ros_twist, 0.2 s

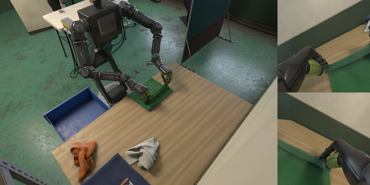R 651 -96 870, 48 24 -84, 87 0 49, 0, tips 10 41 124, 22 50 125, 4 57 125, -12 47 122, -27 49 109. L 649 103 870, 48 -24 -84, -87 0 -50, 0, tips 16 -38 126, 20 -54 127, 4 -52 127, -13 -46 122, -27 -49 109. Base. Camera 1215 -667 1849, -50 42 -76, 68 73 -5

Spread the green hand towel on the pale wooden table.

right_twist: {linear: {x: -0.043, y: 0.001, z: -0.044}, angular: {x: -0.01, y: -0.10, z: 0.00}}
right_gripper: {position: 0.000}
right_thumb: {thumb_x: 0.000, thumb_y: 0.000, thumb_z: 0.000}
right_index: {index_x: 0.000, index_y: 0.000, index_z: 0.000}
right_middle: {middle_x: 0.000, middle_y: 0.000, middle_z: 0.000}
right_ring: {ring_x: 0.000, ring_y: 0.000, ring_z: 0.000}
right_little: {little_x: 0.000, little_y: 0.000, little_z: 0.000}
left_twist: {linear: {x: -0.042, y: -0.001, z: -0.046}, angular: {x: 0.00, y: -0.10, z: 0.00}}
left_gripper: {position: 0.000}
left_thumb: {thumb_x: 0.000, thumb_y: 0.000, thumb_z: 0.000}
left_index: {index_x: 0.000, index_y: 0.000, index_z: 0.000}
left_middle: {middle_x: 0.000, middle_y: 0.000, middle_z: 0.000}
left_ring: {ring_x: 0.000, ring_y: 0.000, ring_z: 0.000}
left_little: {little_x: 0.000, little_y: 0.000, little_z: 0.000}
cmd_vel: {linear: {x: 0.000, y: 0.000}, angular: {z: 0.00}}
